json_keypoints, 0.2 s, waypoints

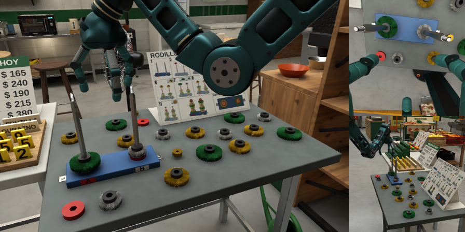R 529 192 273, 1 1 -100, -71 -70 -1, 102, tips 0 -59 152, 51 30 152, -51 30 152. Base. Camera 20 446 452, 68 -60 -42, -67 -74 -2
{"arm": {"points": [528.0, 191.4, 392.5, 572.7, 234.9, 273.2, 486.0, 149.3, 271.8], "thumb": [0.0, -59.3, 152.2], "index": [51.2, 29.6, 152.1], "middle": [-51.3, 29.6, 152.4]}, "base": [0.0, 0.0, 0.000]}

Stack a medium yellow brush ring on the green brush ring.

{"arm": {"points": [493.4, 164.8, 361.9, 537.8, 206.5, 241.8, 449.6, 122.0, 241.9], "thumb": [0.0, -59.2, 152.2], "index": [52.1, 29.6, 152.1], "middle": [-51.3, 30.1, 152.3]}, "base": [-0.1, 0.0, 0.000]}
